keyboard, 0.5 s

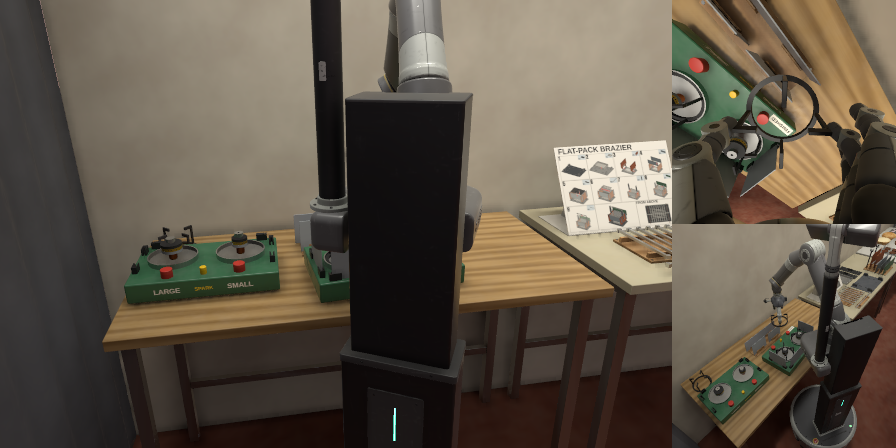R 163 430 1479, 0 100 0, 58 0 81, 122, tips 0 -76 176, 30 94 176, 0 70 179, -30 95 176. Base. Camera 656, -1 36 93, 100 3 0

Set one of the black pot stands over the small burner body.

> a109 r10 s36 x15
